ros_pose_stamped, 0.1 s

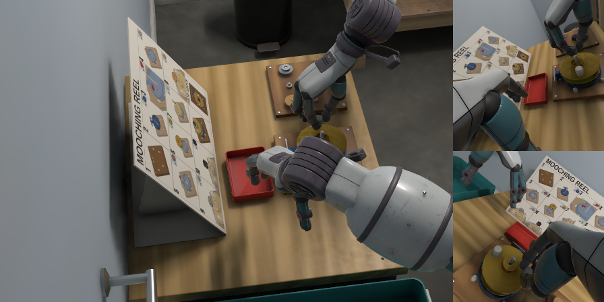R 617 326 106, 0 3 -100, 82 58 2, 6, tips 21 42 153, 34 68 155, 9 68 154. L 633 565 122, 0 0 -100, -78 63 0, 119, tips 21 14 152, 30 -129 154, 5 -130 154. Camera 399 1415 1311, 24 -60 -76, -95 -30 -6
right_pose: {position: {x: 0.6168, y: 0.3256, z: 0.1055}, orientation: {x: -0.459, y: -0.888, z: -0.014, w: 0.005}}
right_gripper: {position: 0.0062}
right_thumb: {thumb_x: 0.0206, thumb_y: 0.0416, thumb_z: 0.1528}
right_index: {index_x: 0.0343, index_y: 0.0681, index_z: 0.1550}
right_middle: {middle_x: 0.0086, middle_y: 0.0682, middle_z: 0.1538}
left_pose: {position: {x: 0.6334, y: 0.5651, z: 0.1216}, orientation: {x: 0.432, y: -0.902, z: 0.000, w: 0.000}}
left_gripper: {position: 0.1190}
left_thumb: {thumb_x: 0.0212, thumb_y: 0.0144, thumb_z: 0.1516}
left_index: {index_x: 0.0299, index_y: -0.1295, index_z: 0.1536}
left_middle: {middle_x: 0.0054, middle_y: -0.1302, middle_z: 0.1543}

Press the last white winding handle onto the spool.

right_pose: {position: {x: 0.6167, y: 0.3257, z: 0.0995}, orientation: {x: -0.459, y: -0.888, z: -0.014, w: 0.005}}
right_gripper: {position: 0.0000}
right_thumb: {thumb_x: 0.0246, thumb_y: 0.0643, thumb_z: 0.1449}
right_index: {index_x: 0.0308, index_y: 0.0540, index_z: 0.1492}
right_middle: {middle_x: 0.0079, middle_y: 0.0589, middle_z: 0.1491}
left_pose: {position: {x: 0.6331, y: 0.5655, z: 0.1216}, orientation: {x: 0.432, y: -0.902, z: 0.000, w: 0.000}}
left_thumb: {thumb_x: 0.0220, thumb_y: 0.0148, thumb_z: 0.1515}
left_index: {index_x: 0.0298, index_y: -0.1292, index_z: 0.1532}
left_middle: {middle_x: 0.0055, middle_y: -0.1303, middle_z: 0.1543}
